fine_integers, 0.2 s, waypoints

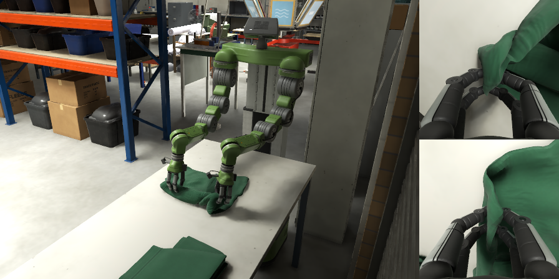R 684 -143 799, 21 1 -98, -98 -6 -21, 0, tips 19 -4 147, 18 11 149, -18 8 148, -18 -7 147. L 679 116 813, 21 -4 -98, -72 -68 -13, 1, tips 18 10 144, 18 -7 144, -18 -9 144, -18 6 143. Base. Camera 1835 730 1702, -79 -46 -41, -51 86 1
68422,-14262,79915,-21679,20497,-2244,0,1949,-378,14739,1842,1129,14855,-1842,849,14809,-1842,-744,14747,67885,11648,81336,-28143,12380,-3212,93,1830,1022,14443,1842,-671,14365,-1842,-872,14411,-1842,643,14252,0,0,0

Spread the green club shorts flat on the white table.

68651,-14193,79211,-22196,20983,-1286,0,1826,2789,12599,1842,-3529,11537,-1842,-3552,11438,-1842,3548,11458,68044,11838,80500,-28354,12487,-1711,0,1827,-1337,13047,1842,2566,12175,-1842,2487,12156,-1842,-2465,12220,39,0,0
